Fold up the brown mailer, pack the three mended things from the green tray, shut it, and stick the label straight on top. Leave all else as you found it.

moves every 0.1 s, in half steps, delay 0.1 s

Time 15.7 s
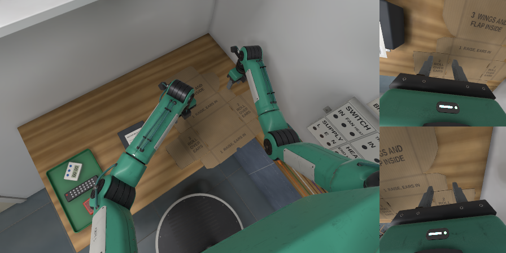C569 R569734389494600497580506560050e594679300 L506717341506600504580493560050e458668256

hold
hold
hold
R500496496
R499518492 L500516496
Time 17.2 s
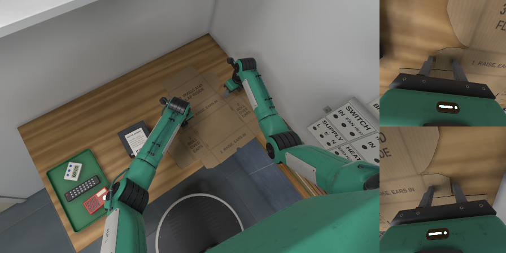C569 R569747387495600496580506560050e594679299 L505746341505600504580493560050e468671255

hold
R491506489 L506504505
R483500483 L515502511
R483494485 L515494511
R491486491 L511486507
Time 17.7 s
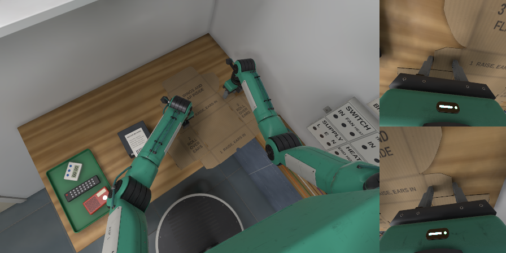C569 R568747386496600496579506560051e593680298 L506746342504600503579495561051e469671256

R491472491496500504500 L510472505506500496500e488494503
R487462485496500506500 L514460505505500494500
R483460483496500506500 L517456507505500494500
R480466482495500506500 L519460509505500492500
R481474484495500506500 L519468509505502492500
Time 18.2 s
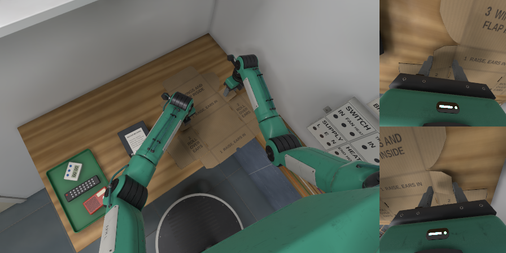C569 R566739384493600495580509560051e594681297 L508738344507600505579491561051e467670256

R485486487495498506500 L515480507505502494500
R504510502493498511500 L495506490507500491500
R521534516489500513500 L476532478509500487500
R519542514487500515500 L476544480513500483500
R506530504488500519500 L491532493514500481500
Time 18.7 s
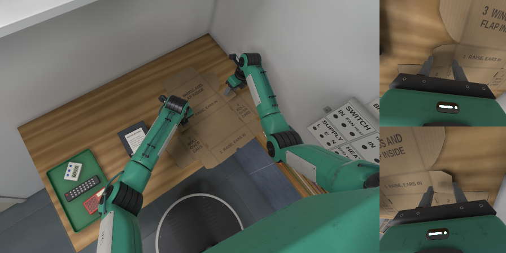C569 R569743386484598487578520559050e594678302 L506742342516598512578480559050e462674250

R483502483486500521500 L517504509516500479500
R465472469486500519494 L536474523516498481494
R455454462 L545452530509500489500
R448454456498500502491 L553448536502500496485
R451460460 L549458538
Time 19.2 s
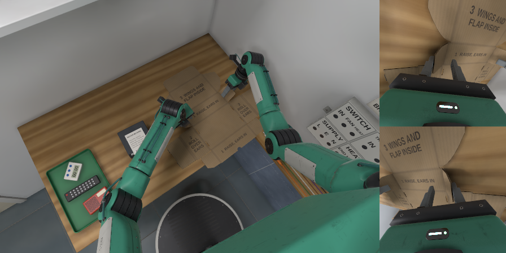C569 R560737380472594479575534557036e592679299 L514736348528594521575465557036e465674250

R448476458500500500494 L551476538500500500494
R448504458 L551504534
R453530462500500500500 L547528530500500502500
R466546473504500494500 L532546521496500506500
R481552484507500489500 L517550513493500511500
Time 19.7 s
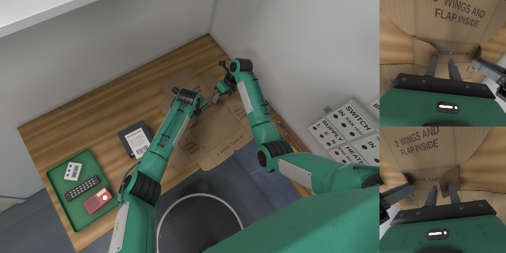C569 R548740371475595480575532557030e586683291 L527739357526595519575468557030e480668261

R491536491507500493500 L506534504495500508500
R498512494504500498500
hold
hold
hold
hold
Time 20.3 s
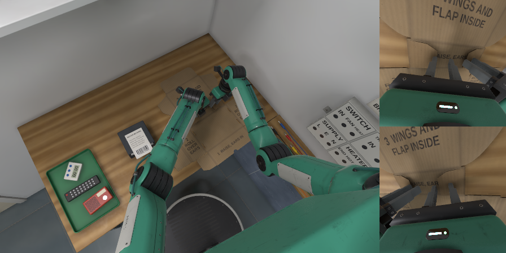C569 R547745370478596484576527558030e586684289 L528742358522596517577473558030e485665265

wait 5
R502496500498500500503 L496504494500500498503
R513464507 L485472485500500500500e465508489
R530428518502500498503 L470436472498500502504e434516477
R545414516506500496500 L466416457498500504500
R561424507505500494503e525500506 L469424438495500506500
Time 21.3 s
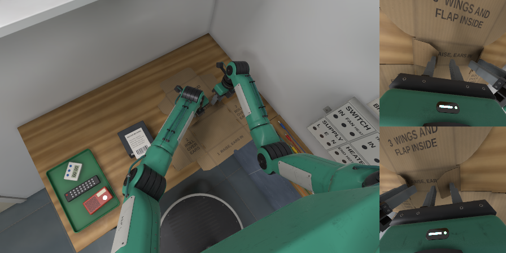C569 R551735373479596484577526559035e589684291 L524734356520597516577474558036e474668260

R580450496505500492500 L477448418493500507500
R591474489505500492503 L484472405493500507505
R599492480505500492500 L492492396495500508500
R594500472505500492503 L500500398495500508503
R587510457505500492500 L514508401493502507500
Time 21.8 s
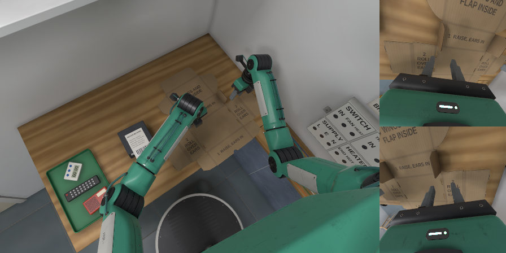C569 R574726370486598490578517560044e602687284 L520725333513598511578482560044e462676246

R578520444505500492503 L528516403493502507503e497522460
R569528434505500492500 L539526411493500509500e509522465
R565530431505500492503 L547530416493500509503e521522468
R562530427505500494500 L552530418e525522466
R557528431 L548526424498500502500e521520464
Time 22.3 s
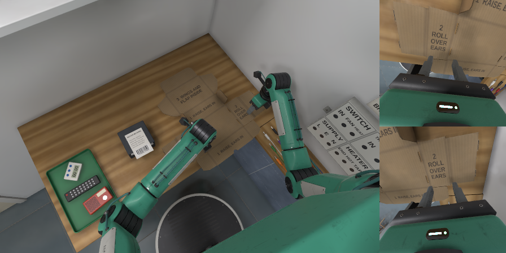C569 R594733355493600495579508561050e616691264 L530731309507600505580492560050e465683235

R535518457 L528516452
L509506481
R498498500
R496498500
hold
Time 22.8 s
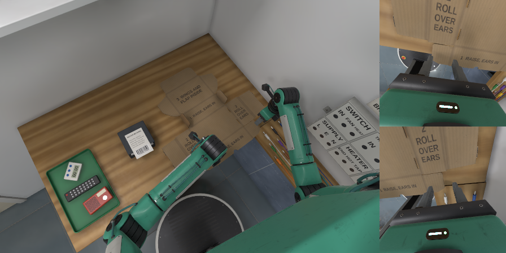C569 R600736348494600495579508561050e619691258 L535735301506600505580492560050e467684232

L502496496
R500496494
R499496492 L502496496
hold
hold
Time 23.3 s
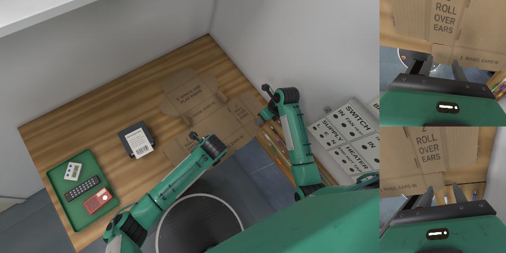C569 R600736347494600495579508561050e619691258 L535734301506600504580492560050e467684232

R498498496 L498500496
R485498489502502500500 L487502489500500502500
R474506480502502498500 L477508484
R478532482 L483532487
R489556491 L494556495
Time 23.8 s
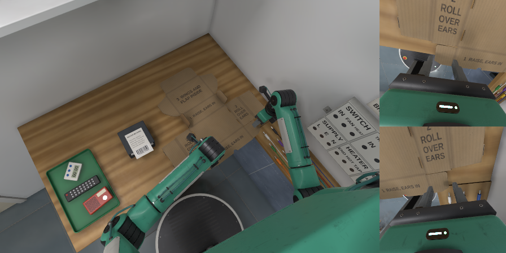C569 R597739344495600496580506560050e617692255 L532738299505600505580493560050e465685229

R496558496 L502556500
R496540496 L506540502
R489518491e485504493 L510520505
R485502485 L515502507
R485496487 L515494509500502498500
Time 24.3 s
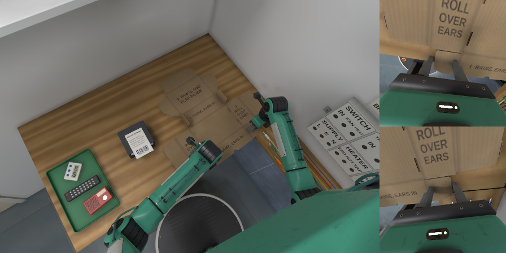C569 R595747343496600497580505560051e615692253 L534747300504600504580494560051e468686229

R491488493 L508486505
R487474491496500504500 L511472507504500496500e495496508
R485464487496500506500 L513462507505500494500e493494509
R481462484495500508500 L515458509505500492500
R480466482 L517460511505500492500
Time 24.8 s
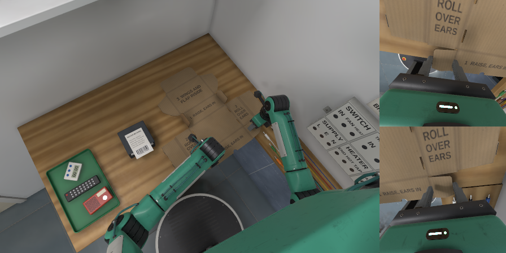C569 R594741342494600496580507560052e615692253 L535740301506600504580493560051e468685231

R480474482495500506500 L519468511505500494500
R485486485493500509500 L513480507505500494500
R504510502491500511500 L491508491507500491500
R526530520491500513500 L470532476509500487500
R523538516489500515500 L474540478513500483500
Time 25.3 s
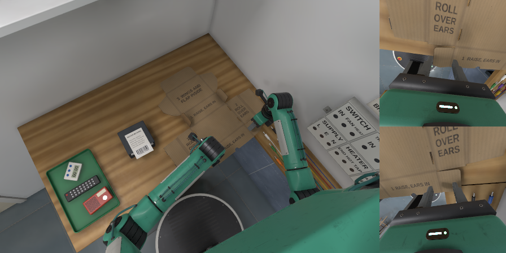C569 R594741343487599490579516559050e615692256 L534740300512599509579484559050e464686227

R506530502487500517500 L493532493514500481500
R483502485486500519500 L517504511514498481500
R464476471488500519494 L534476525514498481494
R455458464493500511500 L545454532e516498525
R453448462498500502489 L547448532502500498492
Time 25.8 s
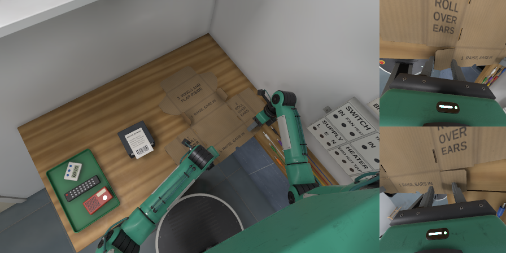C569 R589740339472594480575534556044e613692257 L539739304528594520575466557044e463687223

R451458462 L549458534
R451478460500500500495e470504470 L549478534500500500494
R449506460500500500500 L549506534
R453530464 L545530530500500502500
R466548473505500494500 L532548521496500506500
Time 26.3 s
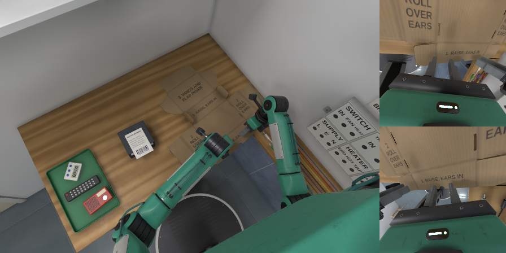C569 R576738329473594480576534556030e606693248 L553737314527594520575467557030e476685233

R479552484509500489500 L517550511493500511500
R487532487505500492500 L502532498495500508500
R489510487 L491510491
R487498487 L487500485
R487496485 L487498485
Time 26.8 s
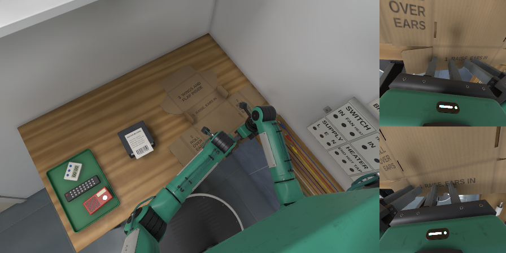C569 R572745325478596483577527557030e604693243 L554744314522596517577473558030e480685235

R489498485 L487498485e484500495
R489498485 L489498485
R489498487 L489498487
R489498487 L487500485
R487498485 L487500485
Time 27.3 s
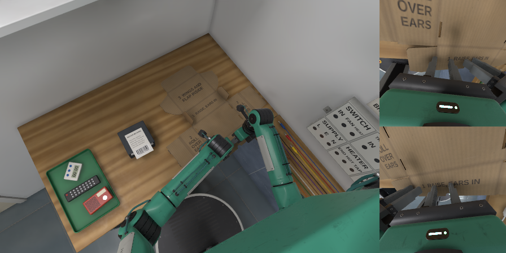C569 R569745322478596483577527557030e603693241 L550744311522596517577473558030e476685233

R487498485 L489500485
R487498487 L489498487
R489498487 L487498487
R489498487 L487500487
R489498487 L489500485
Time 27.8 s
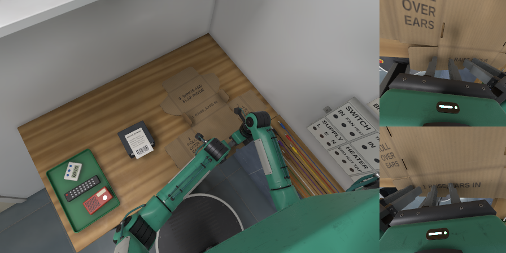C569 R566745319478596483577528557030e602693238 L547744308522596517577473558030e473686230

R489498485 L489498485
R489498485 L487500487
R487498485 L487500487
R489492491504500502500 L489496485
R503462508514502505500e499498482 L491486485
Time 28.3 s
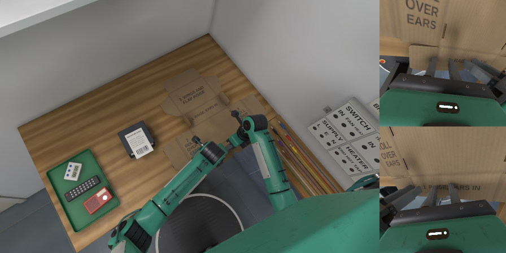C569 R563745316478596485577527558030e601693235 L544744304522596517577473558030e470687226

R516428523525504508500e506498477 L493474487500500502500
R523412530529504512500e514498479 L493466487509498511500
R519418537529504512500 L493464487520496520500
R499450556519504507500 L495466486524496526500
R476486576506502502516 L493468489524496528500e502500500
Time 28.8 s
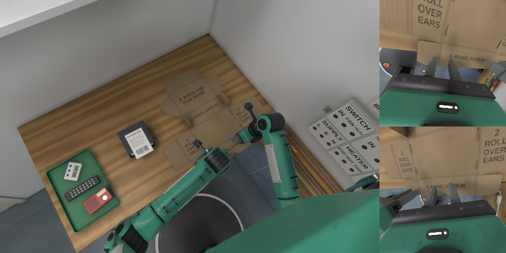C569 R566727326469595507577520560030e602693233 L542736301509596528579476557030e468688224

R465502587 L493468489526494528500e504500502
R463504587500498500525 L491468489526494528504
R461502583500498496500 L494468480526494528500
R460500579499500490508 L496470474526494528506
R454500578496500480500 L498474470528496528500
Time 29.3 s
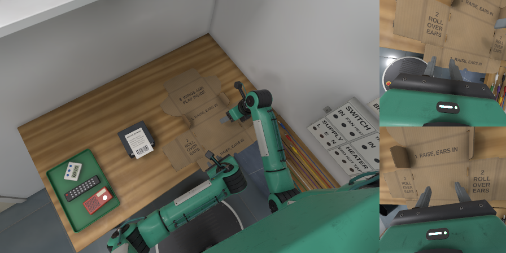C569 R556728350473596506578518560069e595693258 L541728297483585550581484556040e470688223

R450500576491500469500e445476611 L496480470526496528506
R446498577491500463500 L497488468526494528500
R448498570491500465500 L497492466526494528506e518504499
R469498541496500478500 L499498464526496528500e518504499
R491496511499500492500 L501504464528496528506e526508478
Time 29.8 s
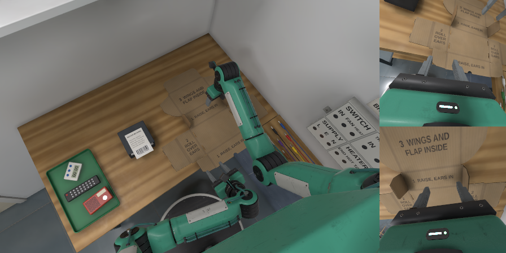C569 R544728369501600499580500560069e581685285 L540725289461562568582491556052e475690221

L503510464528494528500e536514453
L501516468528494528506e543514442
L498526478528494528500e546512444
L495530488526496526506e548508452
L496532494526496526500e551506462
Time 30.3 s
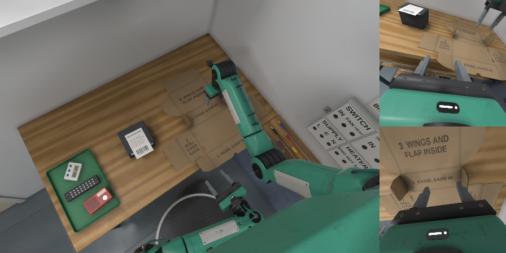C569 R544728368501600499580500560069e581685285 L540730282445531577581497559070e486693207

L498530494526496526500e551500480
L500520494517498517500
hold
R498498498
hold
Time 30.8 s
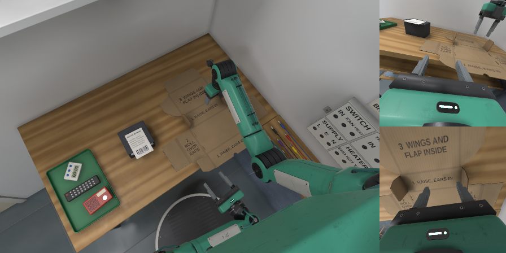C569 R544728368501600499580500560069e581685285 L540735282440513579580500560070e493693205

hold
L500498498
L500500498
R500498498 L498502500
hold
hold
